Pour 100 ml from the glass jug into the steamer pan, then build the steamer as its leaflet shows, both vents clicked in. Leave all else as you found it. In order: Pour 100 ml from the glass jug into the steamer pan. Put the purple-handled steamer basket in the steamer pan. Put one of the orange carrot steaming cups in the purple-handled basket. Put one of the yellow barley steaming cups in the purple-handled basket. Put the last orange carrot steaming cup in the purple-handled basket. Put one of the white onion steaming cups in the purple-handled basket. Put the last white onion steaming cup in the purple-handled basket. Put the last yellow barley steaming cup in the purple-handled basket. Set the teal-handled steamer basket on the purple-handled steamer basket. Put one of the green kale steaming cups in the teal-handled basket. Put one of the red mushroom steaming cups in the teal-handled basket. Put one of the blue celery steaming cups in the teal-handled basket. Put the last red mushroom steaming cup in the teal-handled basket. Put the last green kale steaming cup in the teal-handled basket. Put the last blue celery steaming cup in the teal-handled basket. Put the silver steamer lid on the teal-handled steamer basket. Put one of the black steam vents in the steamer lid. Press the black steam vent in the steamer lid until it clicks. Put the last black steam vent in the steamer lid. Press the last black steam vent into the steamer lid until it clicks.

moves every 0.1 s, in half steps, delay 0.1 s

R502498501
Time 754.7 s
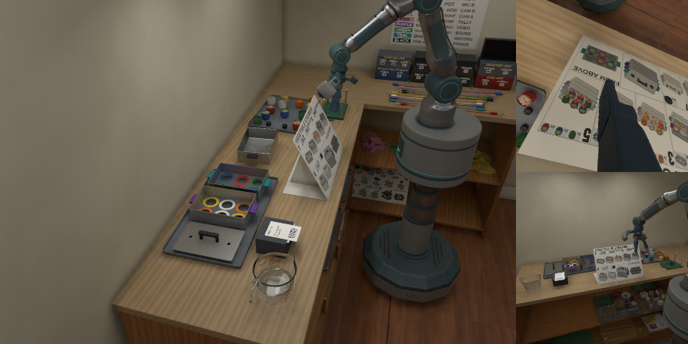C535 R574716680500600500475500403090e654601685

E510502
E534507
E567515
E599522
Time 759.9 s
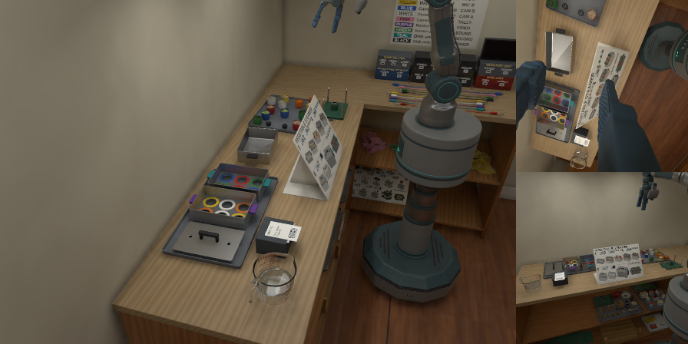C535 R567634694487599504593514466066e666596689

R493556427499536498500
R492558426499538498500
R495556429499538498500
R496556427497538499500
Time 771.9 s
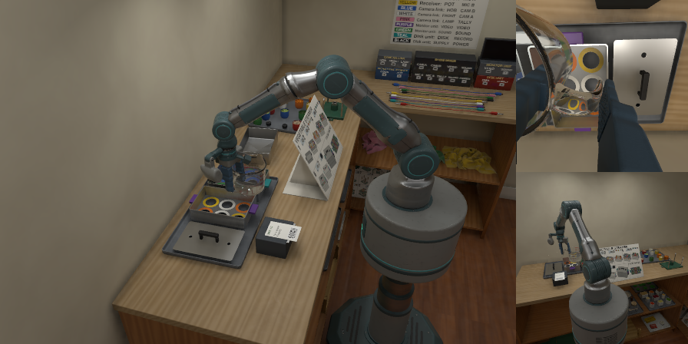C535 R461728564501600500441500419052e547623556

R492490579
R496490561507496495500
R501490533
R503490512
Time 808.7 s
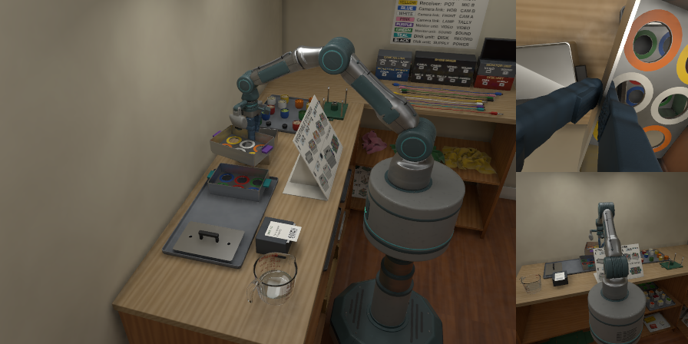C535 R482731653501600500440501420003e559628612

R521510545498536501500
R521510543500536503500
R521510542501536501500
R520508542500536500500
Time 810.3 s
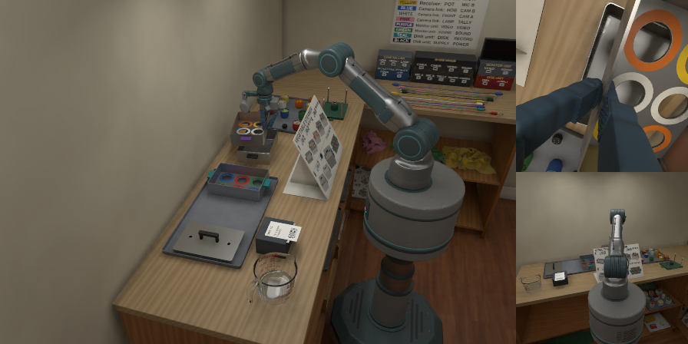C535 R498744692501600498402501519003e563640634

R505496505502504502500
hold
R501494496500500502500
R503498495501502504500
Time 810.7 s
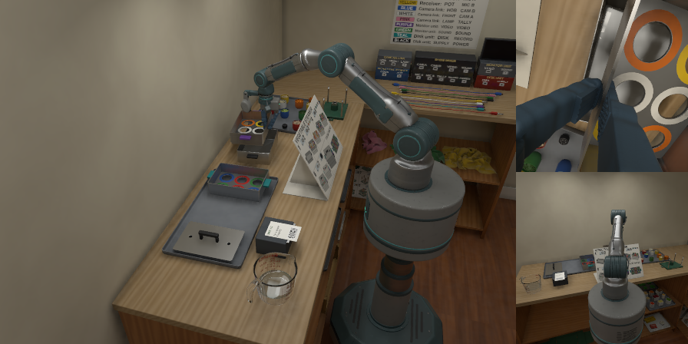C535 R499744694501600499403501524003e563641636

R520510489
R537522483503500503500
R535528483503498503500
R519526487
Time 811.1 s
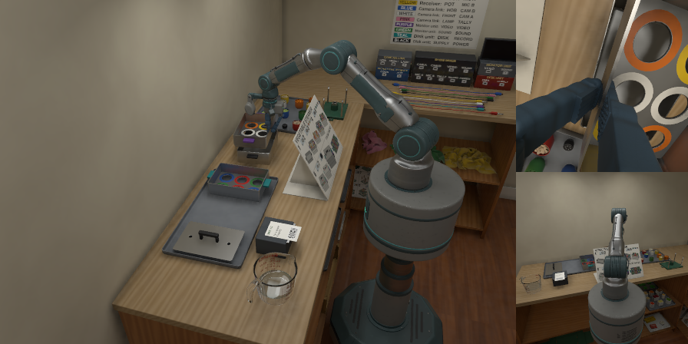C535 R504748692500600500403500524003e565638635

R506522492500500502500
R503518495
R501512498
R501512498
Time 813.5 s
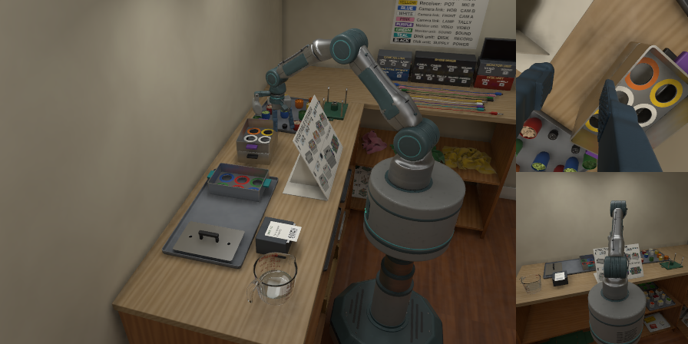C535 R510739683499600500401499490058e572626628

hold
R502498496500500500500
hold
R502496498
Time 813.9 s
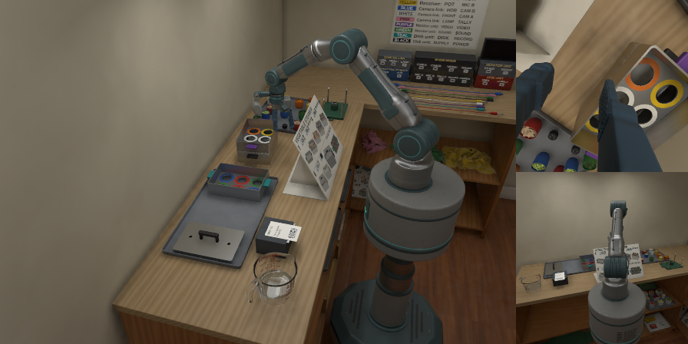C535 R510739683499600500401499490058e572626628

R500496498
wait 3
R500498496
R501498494
hold
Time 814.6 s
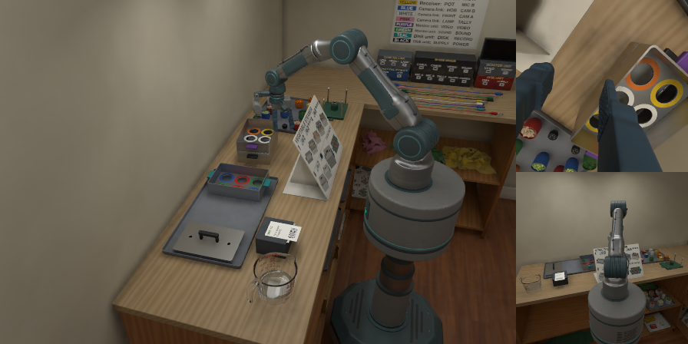C535 R510739683499600500401499490058e572626628

hold
hold
B500498500
B500494500
B500486500
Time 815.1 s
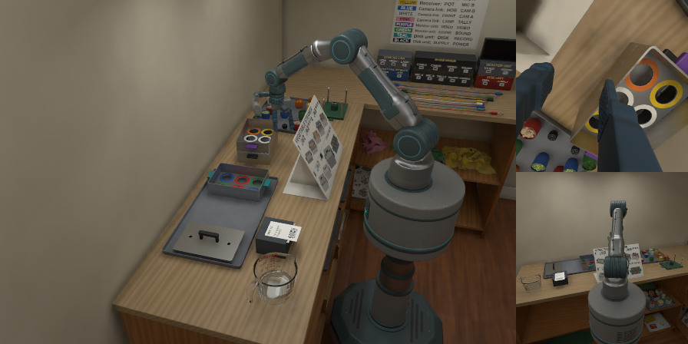C535 R510739682499600500401499490058e572626628

B500478500
B500470500
B500463500
B501457500
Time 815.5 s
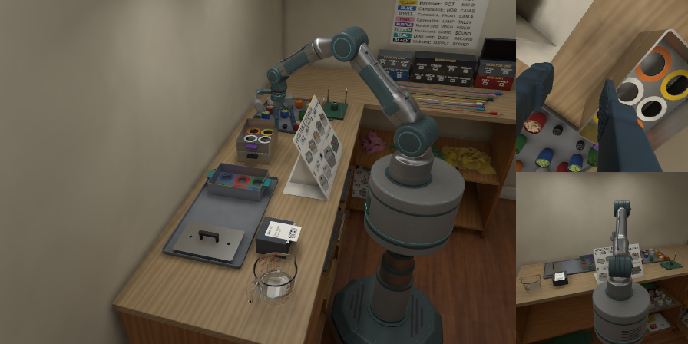C535 R513739691499600500401499490058e575626636

B501451500
B500445500
B500439500
B500435500
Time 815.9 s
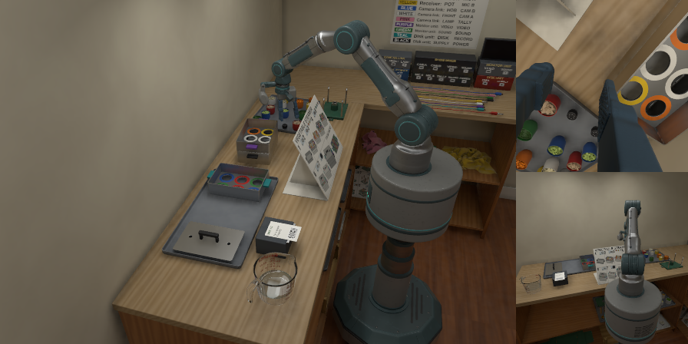C535 R519739710499600500401499490058e581626656

B500432500
B501430500
B501429500
B500428500
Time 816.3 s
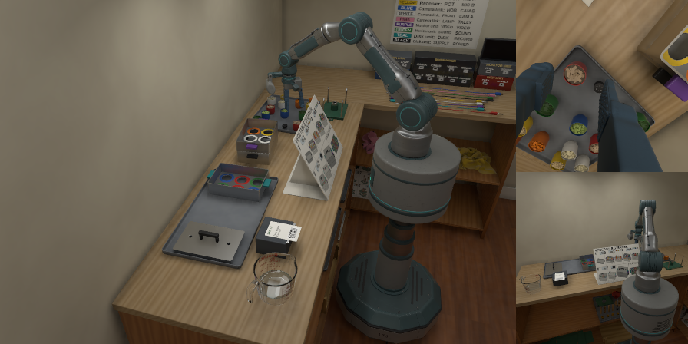C535 R528739738499600500401499490058e590626683

B500428500
B501429500
B501431500
B500433500
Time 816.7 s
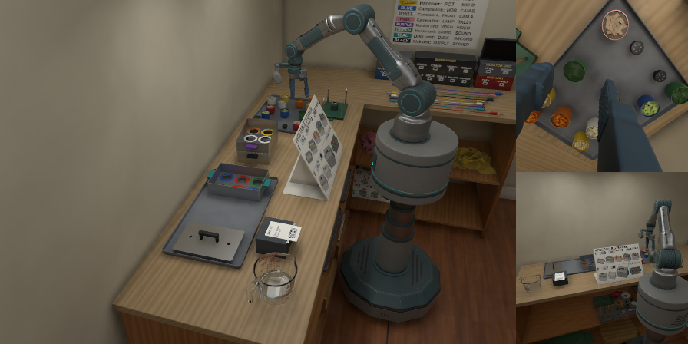C535 R538739767499600500401499490058e600626712

R500496496 B500437500
B500442500
B500447500
B500453500
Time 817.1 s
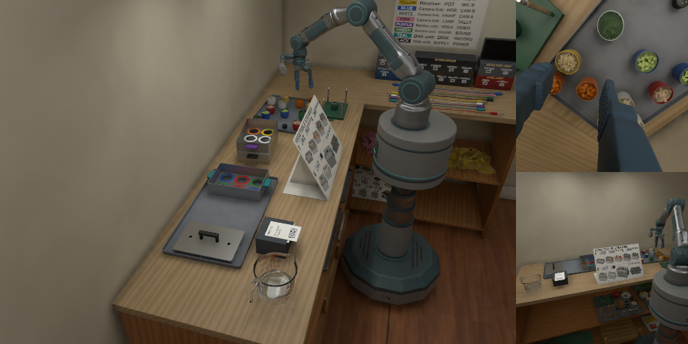C535 R546739793499600500401499490058e608626738

B501460500
B501466500
B500473500
B500481500
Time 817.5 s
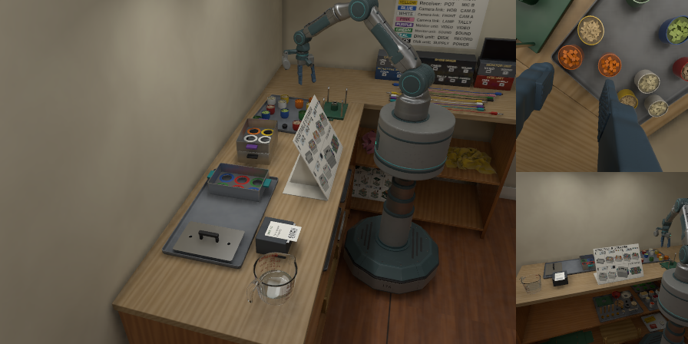C535 R551739810499600500401499490058e613626755

B500490500
hold
hold
hold
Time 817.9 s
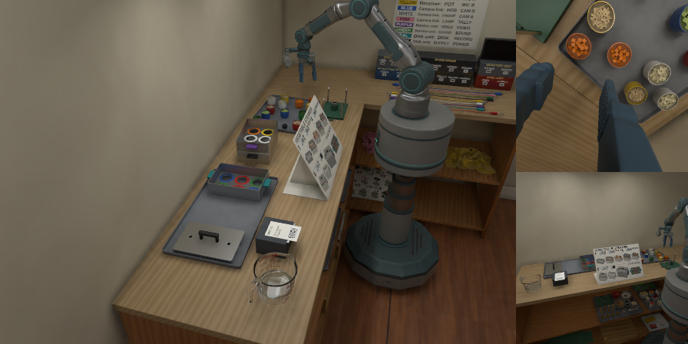C535 R553739815499600500401499490058e615626760

hold
R507526489500486500500
R513552475500474500500
R515566468500468500500
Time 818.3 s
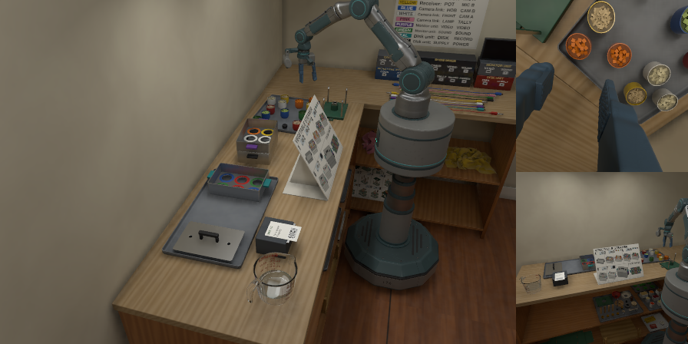C535 R554741814499600500401499486058e615626760

R517564467500468500500
R517562467500468500500
R516554472500472500500
R510532480500482500500
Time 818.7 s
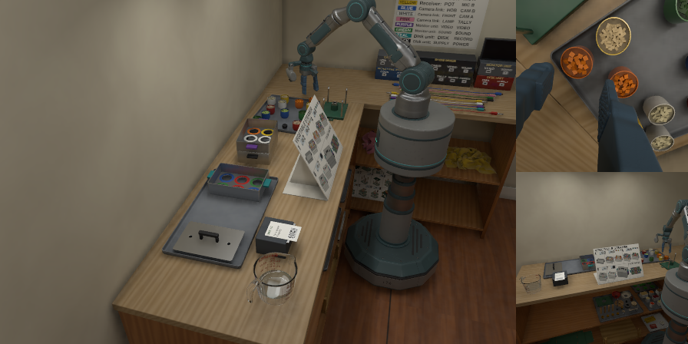C535 R557755808500600500407500463058e612629761

hold
hold
hold
R513498500
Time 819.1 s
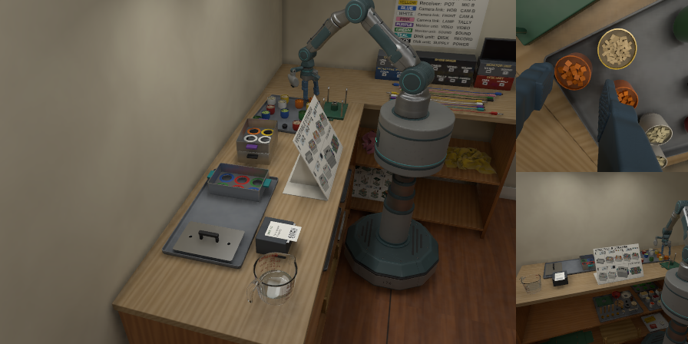C535 R558760806500600499411500455058e611630761

R522500500
R521502499
R513508497
R505526498503500499500
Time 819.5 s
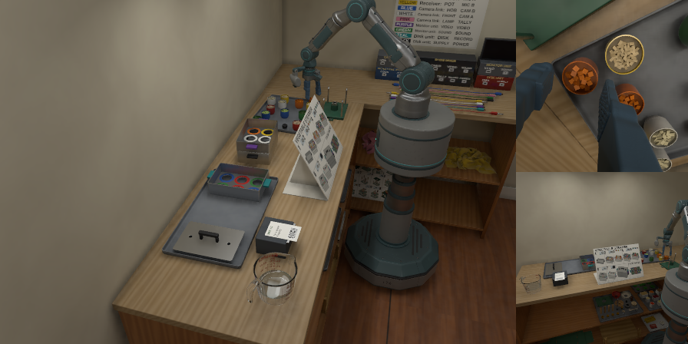C535 R561760806500600499410499456058e613629762

R503542499
R503538499
R505522498
R504506497
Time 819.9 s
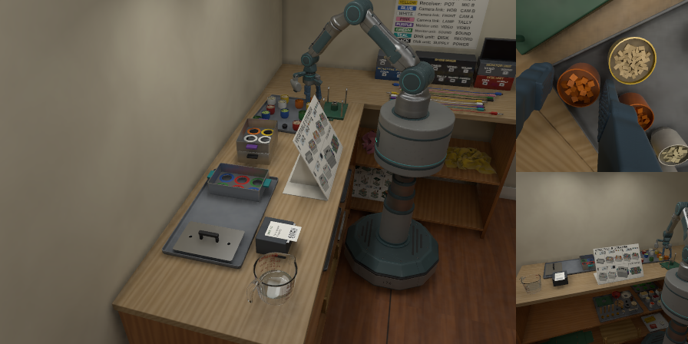C535 R562768806500600500410500456058e610633764

hold
R501498498
R501498498500500500483
hold
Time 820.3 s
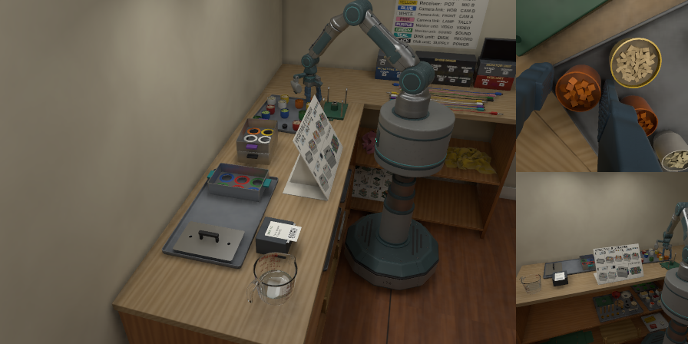C535 R562769806500600500410500456058e610634764

hold
hold
hold
R501498498500500500493
R501498498500500500504
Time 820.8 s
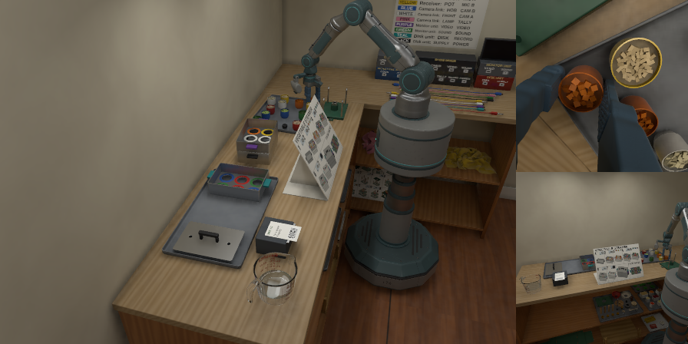C535 R562769806500600500410500456046e610634764

hold
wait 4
R501480498
R501460498
R502444496
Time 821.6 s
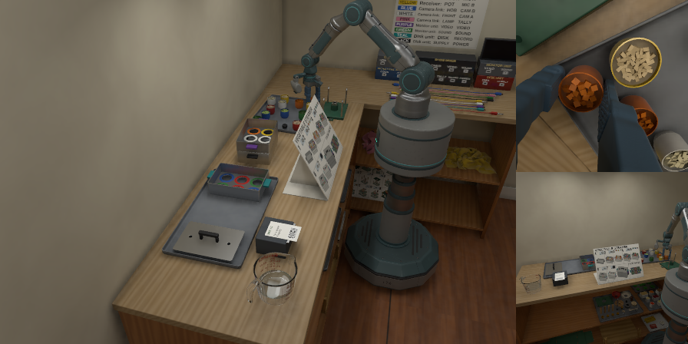C535 R562768806500600500410500456046e610633764

R500440491
R487440469500490500500
R472446439500478500500
R461458416500472500500
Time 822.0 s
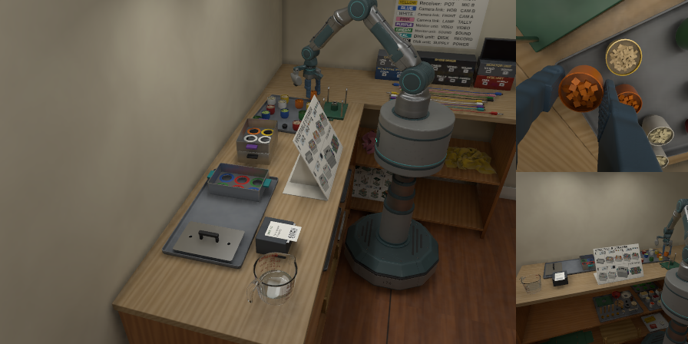C535 R561756804500600500412500453046e614626759

R456470406498468499500
R454476404498468499500
R454476403500468500500
R455476402499466502500
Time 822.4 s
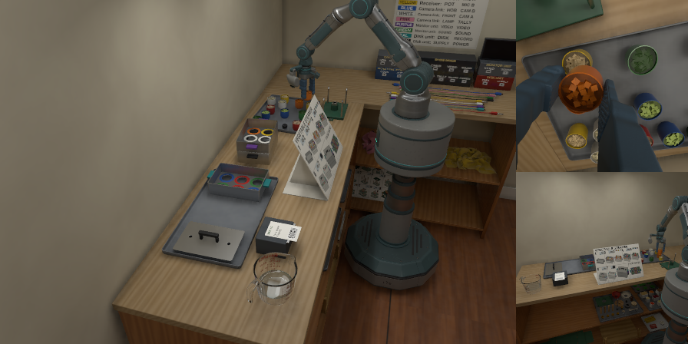C535 R552749785500600501424501435046e611621747

R456476403499466501500
R458478404497468500500
R455478403497468500500
R453476404498466501500
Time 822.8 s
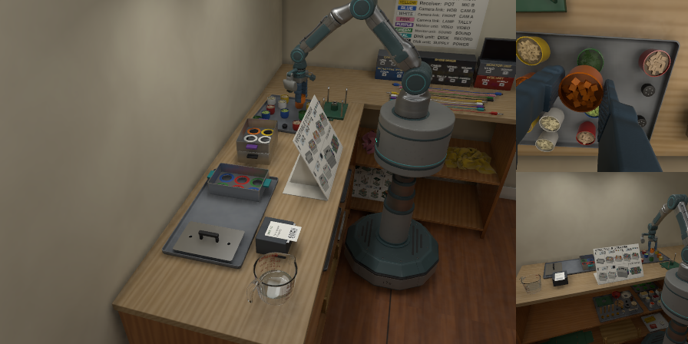C535 R542745764500600501443501418046e609619736

R456478403498466501500
R455480404498468501500
R456484404500468500500
R456488403500466500500
